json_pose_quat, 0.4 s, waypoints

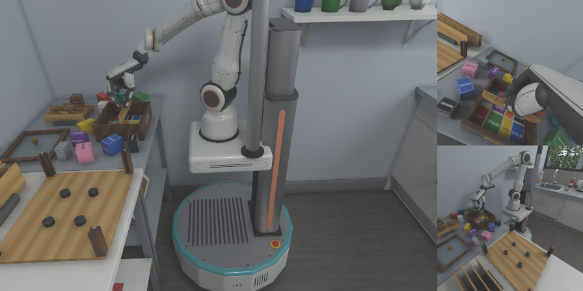R 462 -80 913, 6 18 -98, 100 -1 6, 0, tips 21 57 176, 33 77 178, 8 77 177, -14 61 79, -31 59 72. Base. Camera 106 1062 1441, -3 -83 -55, -100 5 -1
{"arm": {"position": [0.462, -0.080, 0.913], "rotation": [0.040, -0.704, -0.704, -0.086], "gripper": 0.000, "thumb": [0.021, 0.057, 0.176], "index": [0.033, 0.077, 0.178], "middle": [0.008, 0.077, 0.177], "ring": [-0.014, 0.061, 0.079], "little": [-0.031, 0.059, 0.072]}, "base": [0.000, 0.000, 0.000]}

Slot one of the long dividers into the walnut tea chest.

{"arm": {"position": [0.462, -0.080, 0.904], "thumb": [0.026, 0.081, 0.166], "index": [0.030, 0.064, 0.173], "middle": [0.008, 0.067, 0.172], "ring": [-0.015, 0.061, 0.079]}}
